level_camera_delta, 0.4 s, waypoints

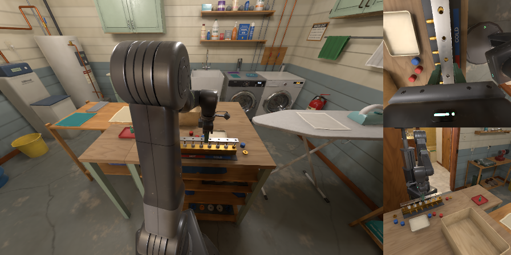R 77 445 520, 0 100 -1, -6 -1 -100, 30. Base. Camera 1415, 0 58 81, 100 0 0

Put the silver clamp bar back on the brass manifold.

R500506501501500500490 B500500500
